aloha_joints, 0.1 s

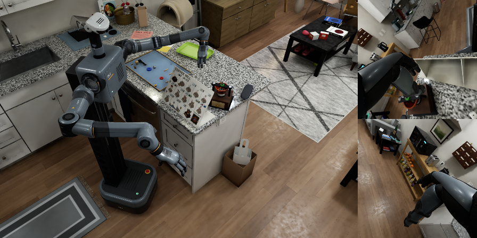R joints 52 93 -53 98 86 -51 20, 623 -446 401, 0 0 -100, 100 7 0, 96, tips 16 -13 122, 29 106 123, 6 107 124, -18 107 121. L joints 26 65 1 69 98 -103 -80, 511 515 322, 1 0 -100, -20 98 0, 40, tips 16 -19 123, 26 -75 124, 6 -75 125, -13 -40 67. Torso joints 925. Base. Camera 908 -1151 1494, -23 66 -71, 95 31 -2
[0.458, 1.140, 0.024, 1.208, 1.709, -1.805, -1.404, 0.41, 0.016, -0.019, 0.123, 0.026, -0.075, 0.124, 0.006, -0.075, 0.125, -0.013, -0.040, 0.067, 0.913, 1.618, -0.919, 1.707, 1.501, -0.884, 0.342, 1.00, 0.016, -0.013, 0.122, 0.029, 0.106, 0.123, 0.006, 0.107, 0.124, -0.018, 0.107, 0.121, 0.925, 0.000, 0.000, 0.000]

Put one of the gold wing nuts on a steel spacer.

[0.478, 1.135, 0.011, 1.184, 1.702, -1.809, -1.413, 0.41, 0.016, -0.019, 0.123, 0.026, -0.074, 0.124, 0.006, -0.076, 0.125, -0.013, -0.040, 0.067, 0.920, 1.605, -0.921, 1.697, 1.495, -0.893, 0.342, 1.00, 0.017, -0.012, 0.122, 0.029, 0.107, 0.123, 0.006, 0.107, 0.124, -0.018, 0.107, 0.121, 0.925, -0.002, 0.000, 0.010]
